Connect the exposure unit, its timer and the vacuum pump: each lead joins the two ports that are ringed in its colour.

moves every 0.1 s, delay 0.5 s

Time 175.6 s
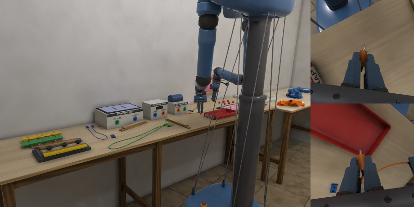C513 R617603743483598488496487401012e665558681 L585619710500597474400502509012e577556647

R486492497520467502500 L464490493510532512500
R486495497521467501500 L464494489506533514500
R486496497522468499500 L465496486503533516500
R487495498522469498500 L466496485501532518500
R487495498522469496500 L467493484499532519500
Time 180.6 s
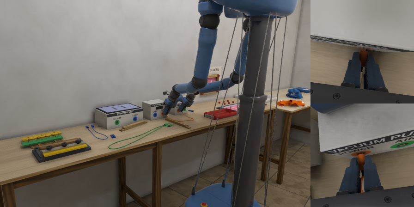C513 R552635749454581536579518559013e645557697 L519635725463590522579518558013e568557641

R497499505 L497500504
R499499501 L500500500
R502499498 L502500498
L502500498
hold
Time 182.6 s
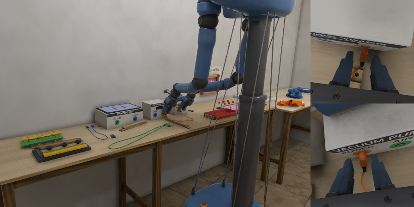C513 R554629747454580537579518559033e652558694 L521629722462589525579518559033e571558634

R512441486507502500500 L511440486511500503500
R512442486507502499506 L511441486511500503500
R512444486507501499500 L511443487511500503500
R511449487506501500500 L510448488510500503500
R508462491504502500500 L507461491507500502500
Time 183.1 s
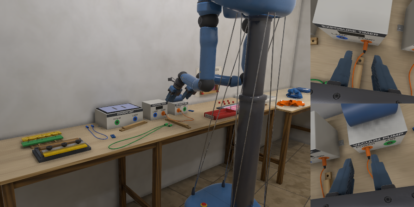C513 R561600738455577546580512558036e664559689 L528600714459583538579511561039e578558616

R505477495503501499500 L504476495505500501503
R501489498 L502489498
hold
hold
hold
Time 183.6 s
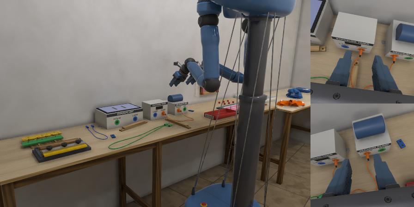C513 R568572731457571555582506557042e667559689 L534572707455572552578504562039e581556604

hold
hold
hold
hold
R500500499
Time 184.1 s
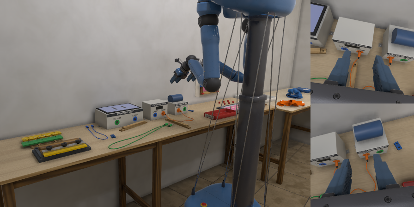C513 R568569731457571556582504557042e666559689 L534569707455571554578503562042e581556603

hold
hold
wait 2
B498504500
B496509500
L500499498 B493514499
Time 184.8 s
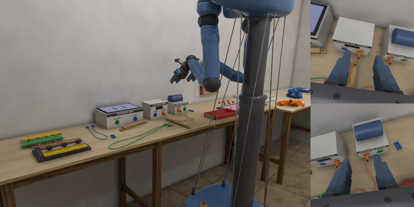C513 R568569730457571556582504557042e666559689 L534569706455571554578503562042e581556603

B491518499
B489523500
B487527500
L499500499 B486530500
B484532499
B483535499
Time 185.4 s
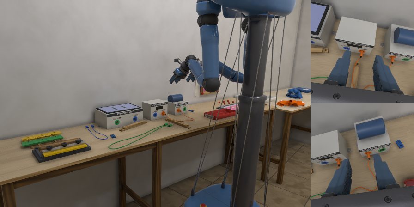C513 R566569726457571556582504557042e664559684 L532569702455571554578503562042e578556597

B481538499
B481540500
B480542500
B479543499
B479543499
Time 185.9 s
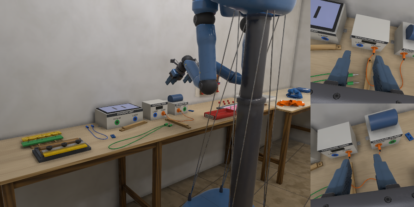C513 R556569706457571556582504557042e655559667 L522569682455571554578503562042e569556580

B479543499
B479543500
B480542499
B481540499
B481538499
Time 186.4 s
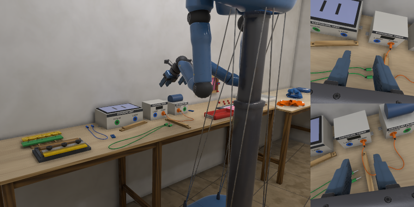C513 R545569685458571557582504556042e643559643 L511569661455571554579503562042e557556557

B482535500
B484533500
B486530500
B487526499
B489522499
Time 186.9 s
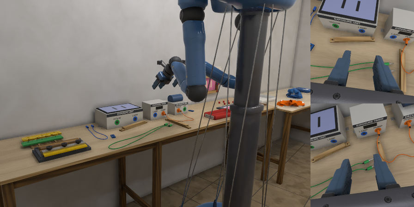C513 R534569662458571557583504556042e632559620 L499569638455571554579503562042e545556535

B491519500
B493514500
B495509500
B498505500
hold
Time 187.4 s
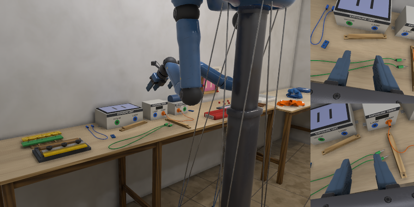C513 R526569646458571557583504556042e624559605 L491569623455571554579503561042e537556519

hold
hold
hold
R500499499
hold
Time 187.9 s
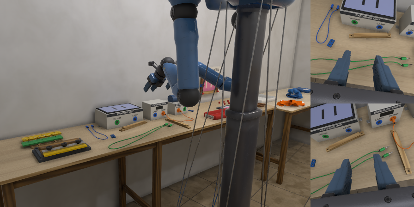C513 R523569642458571557583504556042e621559600 L489569618455571554579503561042e535556514

hold
hold
hold
hold
R500504500e500504500 L500504500e500504500
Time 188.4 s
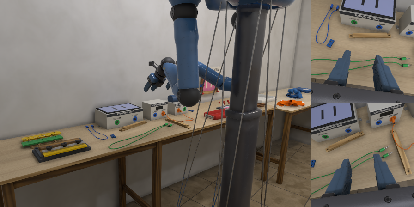C513 R523569642458571557583504556042e621559600 L489569618455571554579503561042e535556514

R500511499e500511500 L500511499e500511500
R500518500e500518500 L500518499e500518500
R500523500e501521500 L500523500e500521499
R500526500e502521500 L500526501e500521498
R500524500e502520500 L500524501e500520499
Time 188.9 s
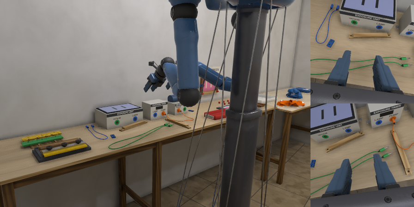C513 R523570642458571557583504556042e621559600 L489570618455571554579503561042e535557514

R500520500e500520500 L500520500e500520500
R500519500e500520500 L500519499e500520500
R500519500e500520500 L500519499e500520500
R500518500e499520500 L500518500e500520501
R500518500e499520500 L500518500e500520501
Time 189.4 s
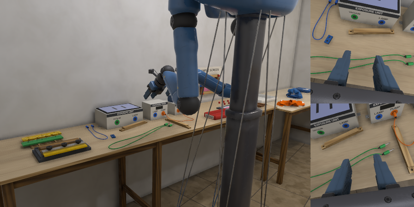C513 R523582642458571557583504556042e622570600 L489582619455571554579503561042e535567514

R500516500e498520500 L500516500e499520502
R500510500e497517500 L500510500e499518503
hold
hold
hold
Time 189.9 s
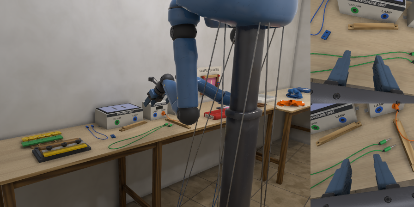C513 R523593642458571557583504556042e622581600 L489593618455571554579503561042e535579514

hold
hold
R501501500 L502501504504494494500
R502501500499501501500 L504500508508487486500
R503500501498503501500 L506500513513479477500
